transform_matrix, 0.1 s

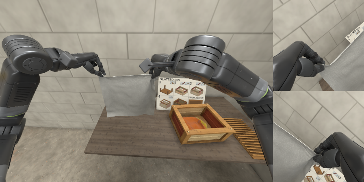R 455 -50 472, 46 12 -88, 85 22 48, 0, tips 16 42 124, 24 51 126, 3 45 124, -10 43 56, -22 42 51. L 466 187 471, 41 -25 -88, -83 30 -48, 0, tips 16 -39 125, 25 -49 125, 6 -47 126, -11 -43 56, -22 -42 51. Base. Head 3 35. Camera 85 5 653, 81 4 -59, 5 -100 0
right matrix: -0.253 0.850 0.463 0.455 0.968 0.224 0.118 -0.050 -0.004 0.477 -0.879 0.472; gripper: 0.000; thumb: 0.016 0.042 0.124; index: 0.024 0.051 0.126; middle: 0.003 0.045 0.124; ring: -0.010 0.043 0.056; little: -0.022 0.042 0.051
left matrix: -0.383 -0.827 0.411 0.466 -0.920 0.300 -0.253 0.187 0.086 -0.475 -0.876 0.471; gripper: 0.000; thumb: 0.016 -0.039 0.125; index: 0.025 -0.049 0.125; middle: 0.006 -0.047 0.126; ring: -0.011 -0.043 0.056; little: -0.022 -0.042 0.051
base: 0.000 0.000 0.000
head: 0.050 0.618

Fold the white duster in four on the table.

right matrix: -0.248 0.851 0.463 0.456 0.969 0.220 0.115 -0.050 -0.004 0.477 -0.879 0.446; thumb: 0.017 0.062 0.116; index: 0.021 0.039 0.121; middle: 0.005 0.037 0.119
left matrix: -0.383 -0.827 0.411 0.467 -0.920 0.300 -0.252 0.187 0.085 -0.475 -0.876 0.445; thumb: 0.017 -0.063 0.116; index: 0.020 -0.037 0.120; middle: 0.005 -0.037 0.119
head: 0.052 0.617
